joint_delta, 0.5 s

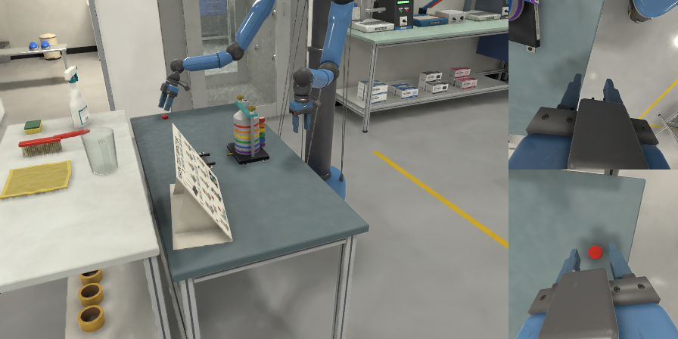R joints 29 29 60 10 -62 -21, 639 -492 65, 46 -9 -88, -19 -98 0, 55. L joints 13 20 89 0 -109 -126, 539 319 121, 0 0 -100, -91 40 1, 44. Torso joints 723. Base. Camera 1893 1248 822, -66 -58 -48, -65 76 -2

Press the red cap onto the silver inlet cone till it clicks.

R504504473513524475500 L500500500500500500500
